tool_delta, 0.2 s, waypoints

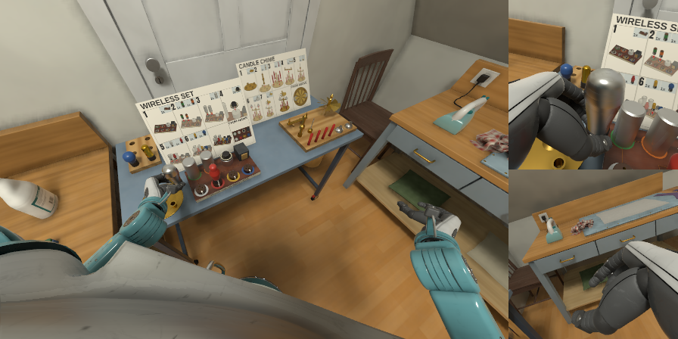R 442 447 212, 3 55 84, 100 0 -3, 25, tips 15 19 124, 15 75 126, 6 44 74. L -262 493 320, 34 65 68, 87 6 -49, 25, tips 15 -26 124, 21 -65 125, 4 -67 126. Base. Camera 625, 0 80 60, 100 0 0

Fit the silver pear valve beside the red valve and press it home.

R500500500500500500501t500500500i500500500m500500500 L508510515509499492485t502478494i499513496m500508498
